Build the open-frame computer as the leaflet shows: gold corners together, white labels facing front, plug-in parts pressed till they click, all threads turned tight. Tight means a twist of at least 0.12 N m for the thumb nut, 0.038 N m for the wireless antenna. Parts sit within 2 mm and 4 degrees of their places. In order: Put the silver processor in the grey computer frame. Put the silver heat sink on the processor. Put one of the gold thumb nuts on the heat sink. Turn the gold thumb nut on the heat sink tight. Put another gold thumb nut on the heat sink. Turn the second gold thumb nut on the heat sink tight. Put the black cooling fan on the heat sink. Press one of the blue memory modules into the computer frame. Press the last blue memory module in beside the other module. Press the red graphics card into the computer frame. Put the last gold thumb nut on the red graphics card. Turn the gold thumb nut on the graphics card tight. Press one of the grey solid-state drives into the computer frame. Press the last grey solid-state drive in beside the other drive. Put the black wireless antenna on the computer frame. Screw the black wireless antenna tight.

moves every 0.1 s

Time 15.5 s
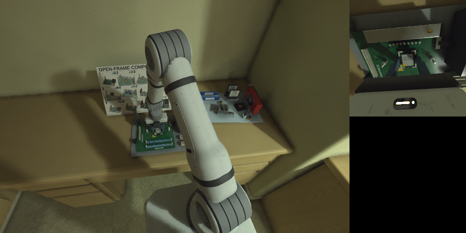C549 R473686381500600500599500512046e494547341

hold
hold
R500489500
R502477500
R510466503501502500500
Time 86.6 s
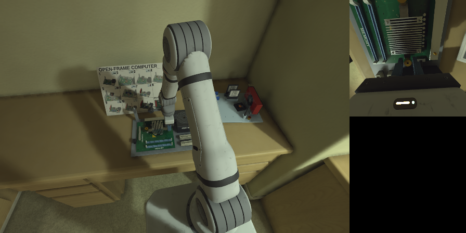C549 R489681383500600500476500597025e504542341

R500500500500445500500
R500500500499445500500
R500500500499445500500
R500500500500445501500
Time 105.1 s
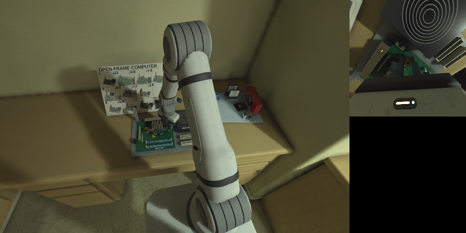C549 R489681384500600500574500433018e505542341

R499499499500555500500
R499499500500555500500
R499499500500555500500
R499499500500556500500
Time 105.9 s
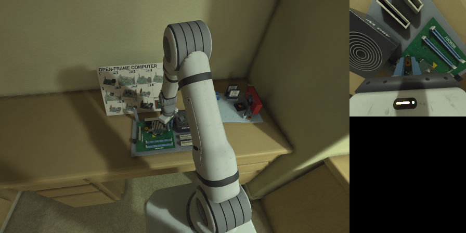C549 R489681383499600500436500423018e505542341

hold
R499499501500500500500
hold
R499499501500500500510
R499499501500499500508
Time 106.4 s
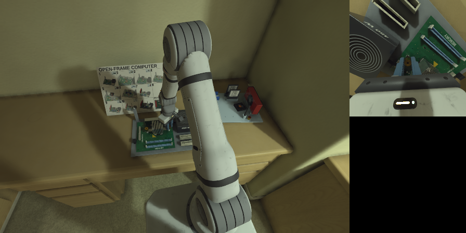C549 R489681383500600500435500424018e505542341

R499499501500499500500
hold
R500500499500496500500
R500500499500477500500
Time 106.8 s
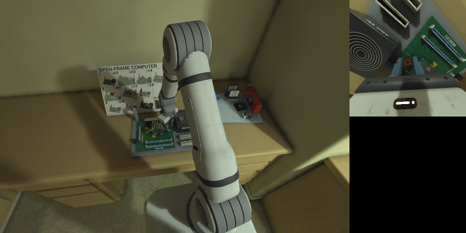C549 R489681383500600500440500420027e504542341

R500500500500456500500
R501500500500446500500
R501500500500445500500
R500499499500445501500
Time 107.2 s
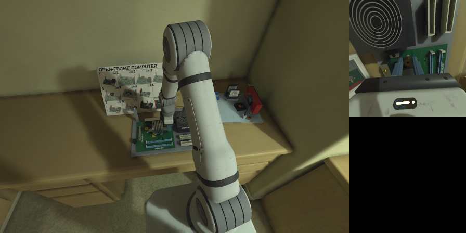C549 R489681384500600500515500401026e504542341

R500499499499445501500
R500500500500445500500
R500500501500444500500
R500500500500444500500
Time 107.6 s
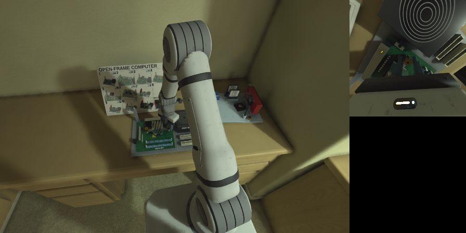C549 R489681384500600500584500445026e505542341

R500500500500445500500
R500500499500445500500
R500499500500445500500
R500499500500445500500
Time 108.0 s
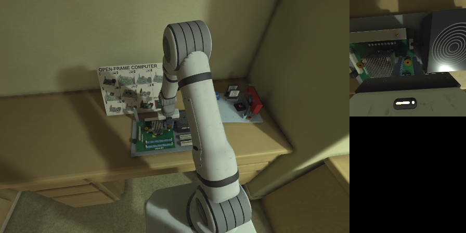C549 R489681384500600500597500524026e505542341

R500500500500444500500
R500500500499444500500
R500500500499445500500
R500500500500445501500
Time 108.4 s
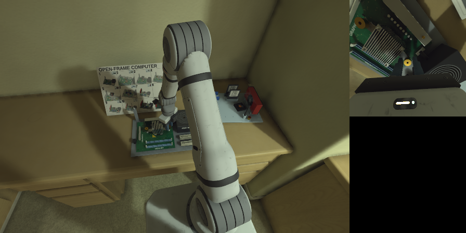C549 R489681384500600500547500588026e504542341

R500500499500445501500
R500499500500445500500
R500499500500444500500
R500500500500444500500
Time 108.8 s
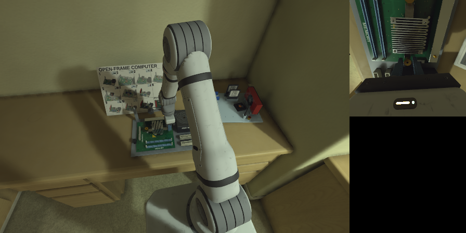C549 R489681383500600500466500594026e505542341

R500500500500445501500
R500500500500445501500
R501500500500445500500
R500500500500445500500
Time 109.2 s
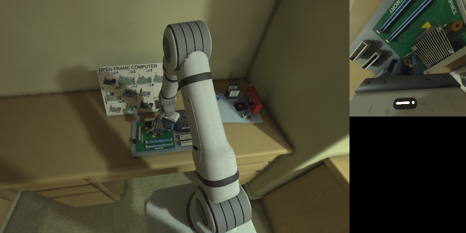C549 R489681383500600500408500538026e505542341

R500500500500448501500
R500500500500467501500
hold
hold
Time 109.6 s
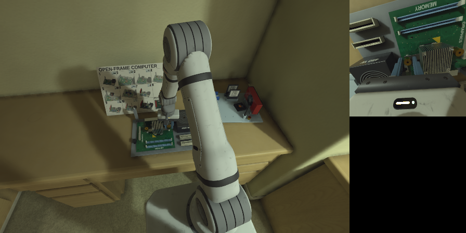C549 R489681384499600500400499500026e505542341

R500499500500500500488
hold
hold
hold
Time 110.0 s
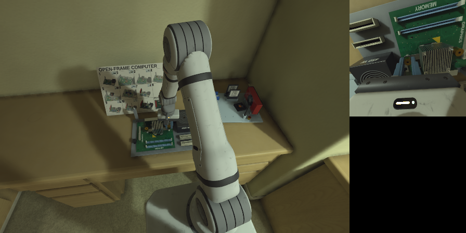C549 R489681384499600500400499500018e505542341

R500500499500504500500
R500500499500523500500
R500500499500544499500
R500500500500553499500
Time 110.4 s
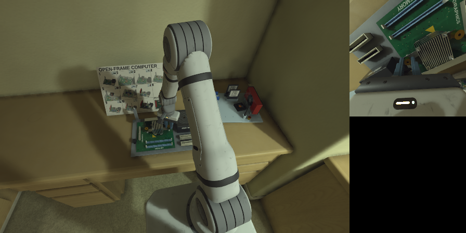C549 R489681383500600500409500542018e505542341

R500500500500555499500
R500500500500555500500
R500500500500555500500
R499500500500555499500
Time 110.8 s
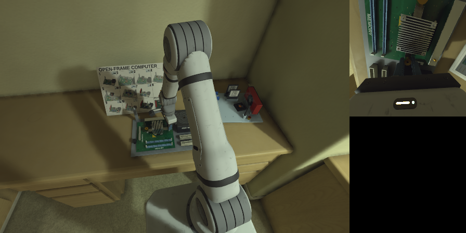C549 R489681383499600500470500595018e505542341

R499500500500555499500
R499500500500555500500
R499500500500555500500
R499500500500555500500
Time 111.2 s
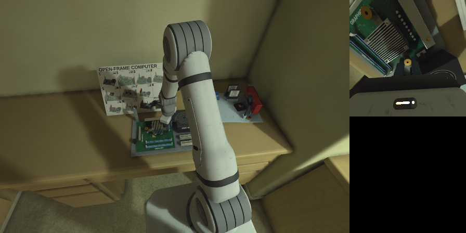C549 R489681383500600500550500587018e505542341

R499500500500556500500
R499500500500556500500
R500500501500555499500
R500500501500555499500
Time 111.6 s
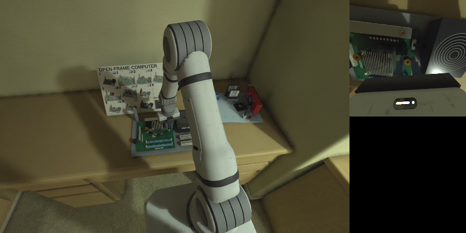C549 R489681383500600499598500522018e505542341

R500500501500555500500
R500500501501555500500
R500500501501555499500
R500500501500555499500
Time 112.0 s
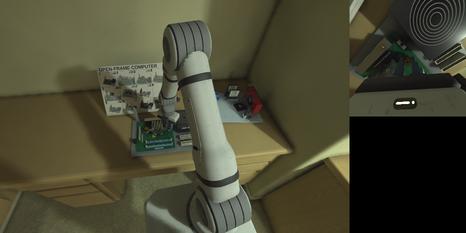C549 R489681383500600500582500443018e505542341

R500500501500555500500
R500500500500555500500
R500500500500556500500
R500500500500556499500
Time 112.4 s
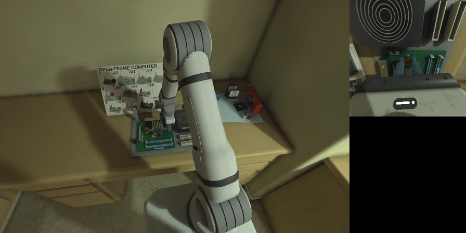C549 R489681383499600500513500401020e505542341

R500500500500552499500
R500500500500533500500
R500499500500512500500
hold
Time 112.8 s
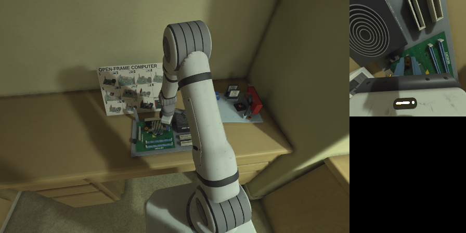C549 R489681383500600500474500403018e505542341

hold
R500499500500520500500
R500499500500536500500
R501500500500527500500
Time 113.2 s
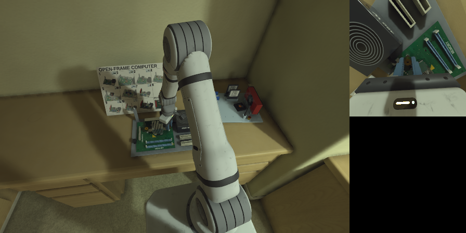C549 R489681383499600500446499416019e505542341

hold
R500500500
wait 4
R500501500
hold
hold
R500501500500500500510
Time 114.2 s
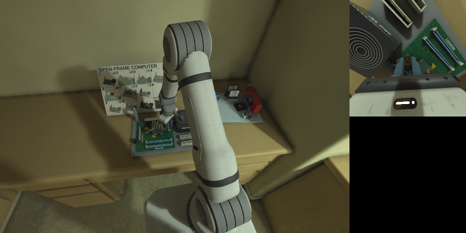C549 R489681384499600500443499418019e505542341

R500501500500500500507
hold
hold
hold
hold
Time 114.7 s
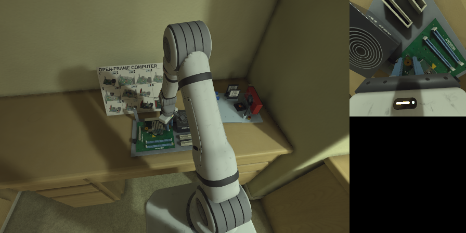C549 R489681383499600500443499418026e505542341

hold
hold
R500489500
R501478500
R504467501
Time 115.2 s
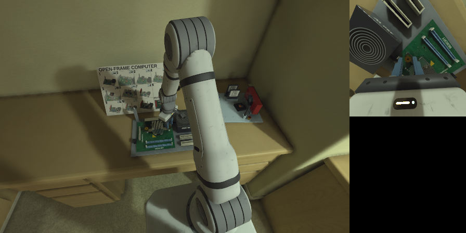C549 R489675384499600500443499418026e506539338

R509464503500499499500
R524469510500494499500
R539479516500490500500
R547487519499489500500
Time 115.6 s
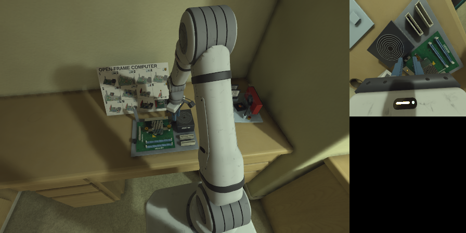C549 R501663389499600500452500412026e513532332

R549492520499489500540
R549496520500490500540
R550499520500490500540
R549500519500490499540
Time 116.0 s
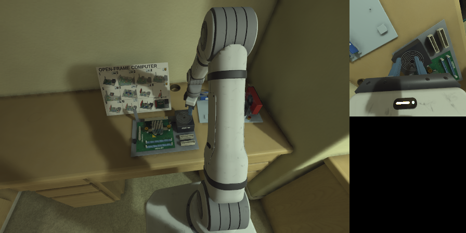C549 R523662397499600499466499406040e525533336

R549501519500490499536
R549502520500491500500
R550504520500491500500
R549505520501491500500
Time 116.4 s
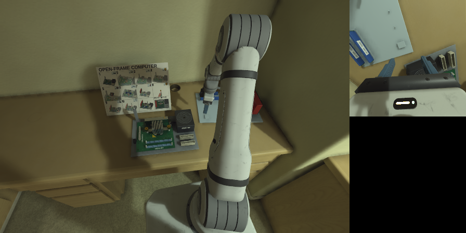C549 R544663406499600499480499402072e536538341

R549505519501491499500
R549506519500491499500
R549507519500490500500
R549508520500490500500
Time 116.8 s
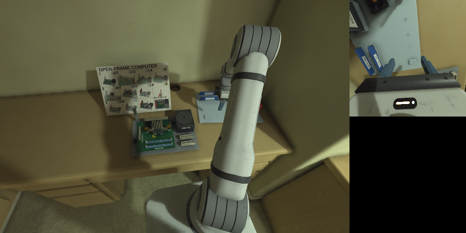C549 R566666415499600500494499400072e547546346

R548509519500491499500
R548511519500491499500
R548512519501490500500
R548514519501490500500
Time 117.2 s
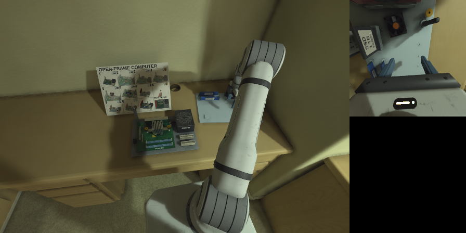C549 R587671423499600500509500400072e558557352

R546516518500490500500
R541519517500490499500
R535521514501491499500
R523519509501494500500
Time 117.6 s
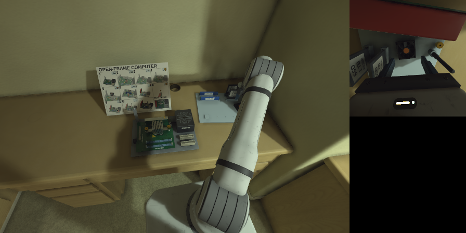C549 R604679430500600500523500403072e568573357

R512516505
R504509502
R501503500500500499500
hold
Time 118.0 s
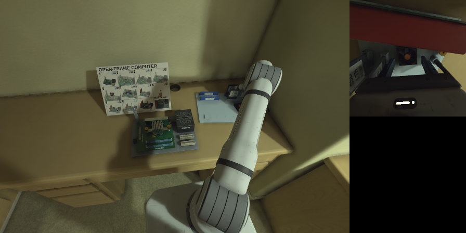C549 R605682431500600500524500403072e570578358

hold
hold
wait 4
R500509500
R499517501
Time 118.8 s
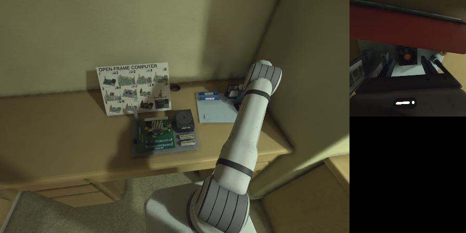C549 R605684431500600500524500403072e570579358

R499517501
R499511500
R500505499
hold
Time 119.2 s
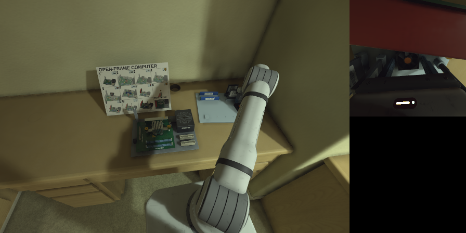C549 R605689431500600500524500403072e571583359

hold
R500499500500500500460
R500499500500500500460
R500500500500500500460
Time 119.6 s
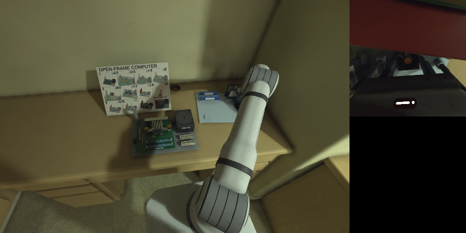C549 R605689431500600500524500403059e571583359

R500500500500500500460
R500500500500500500490
R500500500500500500490
R500500500500500500490
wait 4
R497489499
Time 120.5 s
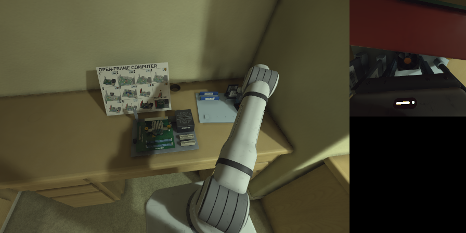C549 R605689431500600500524500403058e571583359

R492478497500498500500
R478470491500492500500
R465469486500486501500
R456472484500483500500
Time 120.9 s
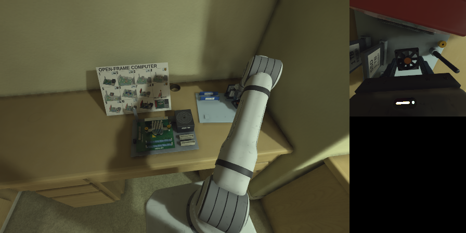C549 R596678428500600500535500406058e565569356

R453477482500483500500
R451481482499484501500
R450483481499485501500
R449486481500485500500
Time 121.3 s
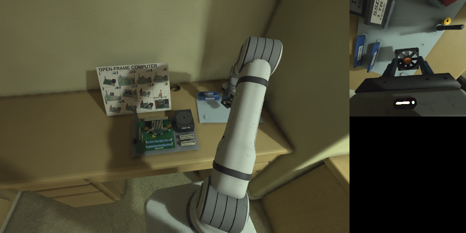C549 R575669420500600500556500417058e553553350

R449487481500485500500
R449488481499485501500
R449489481499485501500
R449490481500485501500
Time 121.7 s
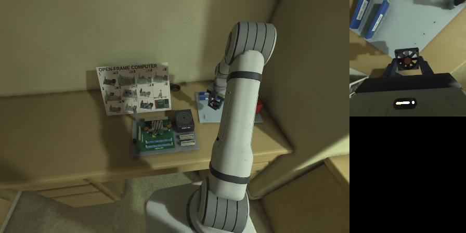C549 R553664411500600500574500432058e541542344

R449491480500485500500
R449493481500485500500
R448494481500485501500
R448494480499485501500
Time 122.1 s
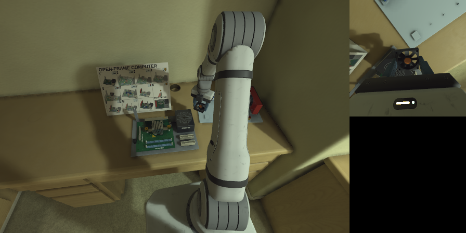C549 R530661403500600501587500451058e530535338

R448494480499485500500
R448496481500485500500
R448498481500485501500
R448499481500485501500
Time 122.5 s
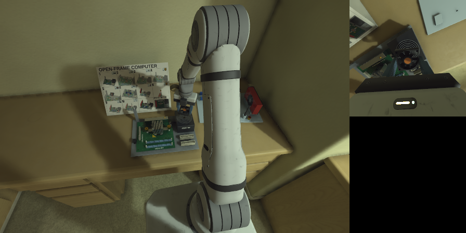C549 R508659394500600501596500472058e518532333

R448500480500484501500
R448503480500483501500
R450505481499483500500
R455509483499484500500
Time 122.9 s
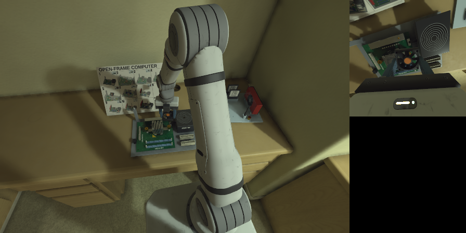C549 R485661385500600500600500497058e507531329

R462513486500485501500
R475515490500490501500
R486514495500496501500
R494509498
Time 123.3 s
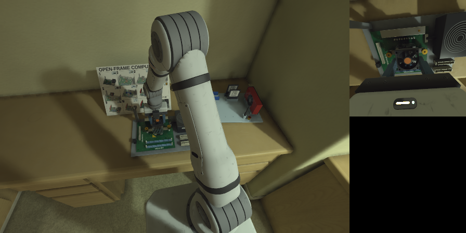C549 R473667381500600500599500512058e500535331

hold
R500500499500500500500
hold
hold
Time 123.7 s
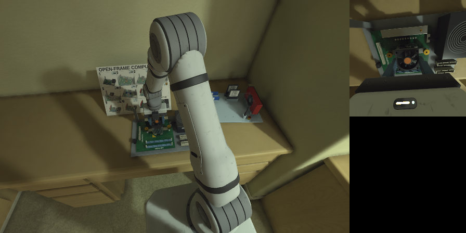C549 R473668381500600500599500512058e499535331

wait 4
R500502500
R500504499
R500505499
R500504499
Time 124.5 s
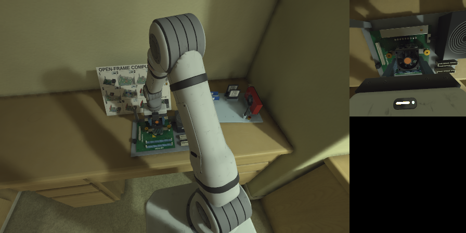C549 R473669380500600500599500512058e499536332

R500504500
R500504500
hold
R500501501
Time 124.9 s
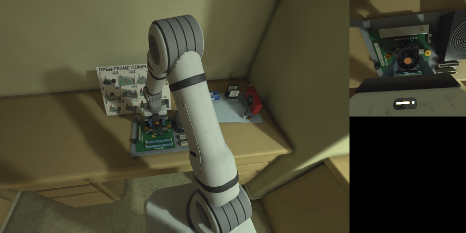C549 R473671380500600500599500512058e498537332

hold
hold
R500503501
R500506501
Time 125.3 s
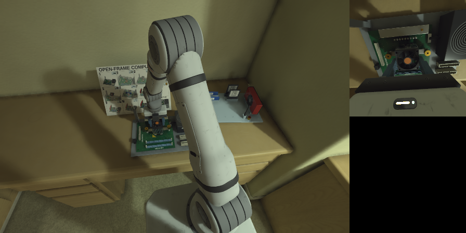C549 R473671381500600500599500512058e498537333

R500509501
R500511501
R500513501
R500514501
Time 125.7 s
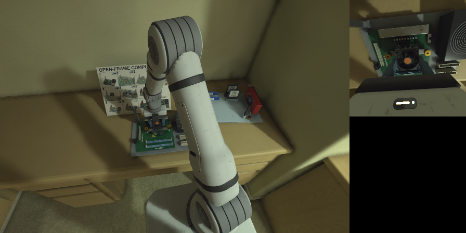C549 R473671381500600501599500512058e497537334

R500515501
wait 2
R500509501
R500504501
R500500501
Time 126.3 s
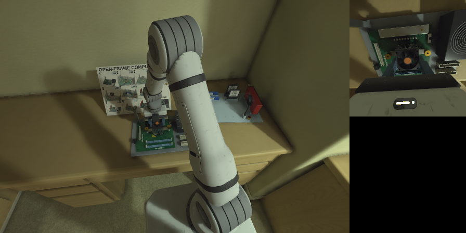C549 R473671381500600501599500512058e498537333

R500498501
R500497501
hold
hold
R500498501500500500510
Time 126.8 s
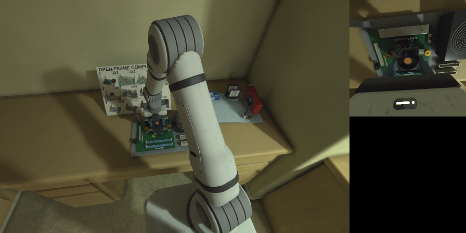C549 R473671380500600501599500512058e498537332

R500499501
hold
hold
hold
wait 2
